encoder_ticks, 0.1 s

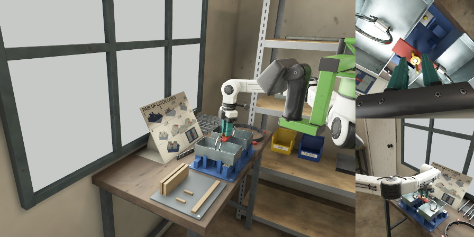R joints 54 96 -98 76 -83 84 136, 874 -133 140, 0 0 -100, -91 42 0, 28. Torso joints 371. Base. Camera 185 841 630, 69 -64 -34, -67 -74 2
2661,3135,937,2911,1105,3003,3595,28,371,0,0,2048

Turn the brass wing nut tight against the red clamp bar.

2661,3146,944,2910,1114,3012,3593,40,371,0,0,2048
